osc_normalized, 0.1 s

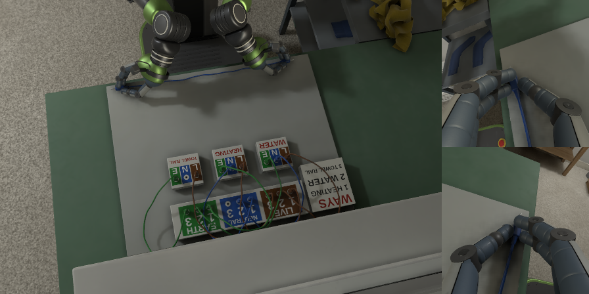R 398 -259 31, 1 -81 -58, -92 -24 32, 3, tips 0 -11 146, 12 7 147, -12 11 147. L 398 218 31, 0 81 -59, 91 -25 -33, 4, tips 0 12 146, 12 -8 147, -12 -11 147. Base. Camera 899 -114 992, -27 9 -96, 20 98 4

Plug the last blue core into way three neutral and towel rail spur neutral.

[0.000, 0.000, 0.000, 0.000, 0.000, 0.000, 1.00, 0.000, 0.081, -0.062, 0.000, -0.069, -0.039, 0.000, -0.069, -0.038, 0.000, 0.000, 0.000, 0.000, 0.000, 0.000, 1.00, 0.000, -0.091, -0.049, 0.000, 0.050, -0.031, 0.000, 0.075, -0.030, 0.000, 0.000, 0.000]
